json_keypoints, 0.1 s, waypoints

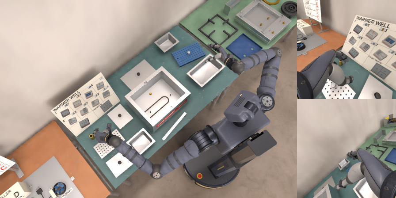R 504 -124 403, 65 61 -45, 70 -71 5, 96, tips 15 -12 123, 21 106 124, 4 106 125, -13 107 122, -28 104 102. L 501 697 159, 58 -26 -77, -37 -93 4, 50, tips 15 -14 124, 24 -79 125, 6 -79 125, -10 -40 66, -21 -39 60. Base. Camera -76 589 1737, 35 -16 -92, -51 -86 -5
{"right": {"points": [426.4, -197.4, 457.8, 463.2, -82.7, 400.6, 545.0, -164.8, 406.4], "thumb": [14.9, -12.0, 123.1], "index": [21.1, 105.6, 124.2], "middle": [3.9, 106.3, 125.3], "ring": [-12.6, 106.7, 121.6], "little": [-28.2, 104.3, 102.2]}, "left": {"points": [431.9, 728.1, 251.6, 488.4, 664.6, 160.0, 514.0, 729.5, 157.5], "thumb": [15.0, -14.5, 124.0], "index": [23.5, -79.2, 125.1], "middle": [6.5, -79.4, 125.0], "ring": [-9.9, -40.1, 66.3], "little": [-20.9, -39.2, 60.0]}, "base": [0.0, 0.0, 0.000]}

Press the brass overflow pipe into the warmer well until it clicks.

{"left": {"points": [460.7, 799.7, 207.2, 513.4, 743.0, 109.1, 536.8, 809.0, 108.5], "thumb": [15.2, -14.2, 124.0], "index": [23.3, -79.1, 125.4], "middle": [6.3, -79.4, 125.9], "little": [-21.3, -39.2, 59.9]}}
